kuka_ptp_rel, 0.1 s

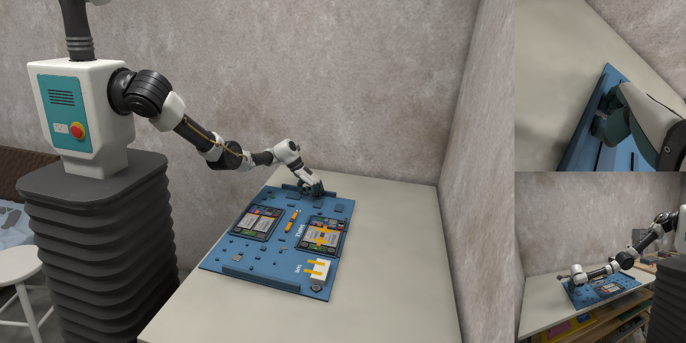R joints 37 19 39 -23 -71 86, 511 -527 4, 0 0 -100, 0 -100 0, 7, tips 18 31 106, 18 62 107, 6 43 74, -9 41 66, -22 39 60. Torso joints 458. Base. Camera -761 -780 682, 86 32 -40, 36 -93 0

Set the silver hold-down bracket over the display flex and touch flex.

PTP_REL {A1 0.07, A2 0.01, A3 -0.16, A4 0.00, A5 0.09, A6 0.01}
GRIP(6.7)
